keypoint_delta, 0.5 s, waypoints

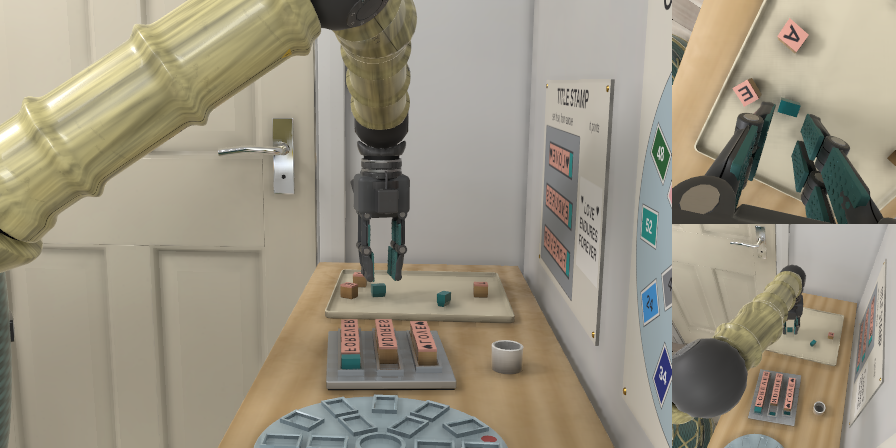R 70 292 1179, 0 100 -1, 99 0 15, 30. Camera 1150, 0 18 98, 100 1 0

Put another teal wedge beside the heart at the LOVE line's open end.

R501523499500499500500499501
